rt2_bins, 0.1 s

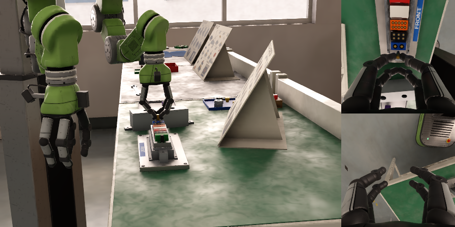R 316 -471 109, 0 1 -100, -11 99 1, 52, tips 18 -34 147, 18 34 146, -18 34 147, -18 -33 146. L 318 -20 88, 2 1 -100, -89 -45 -2, 4, tips 19 9 147, 18 -10 147, -18 -5 146, -18 6 146. Base. Camera 843 -1201 412, -37 90 -24, 93 37 -3

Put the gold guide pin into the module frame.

0 128 128 128 128 128 128 150 128 128 128 128 128 128 128 128 128 128 128 128 128 128 128 128 128 128 255 128 128 128 128 128 128 128 128 128 128 128 128 128 128 128
